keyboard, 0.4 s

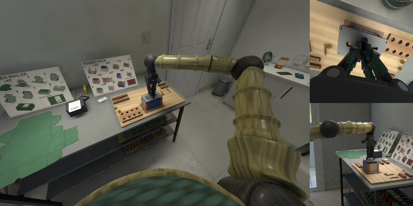R -24 467 635, 0 100 0, -88 0 -48, 12. Camera 618, 0 67 74, 100 0 0

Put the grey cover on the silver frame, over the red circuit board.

> d1 f3 s1 x12
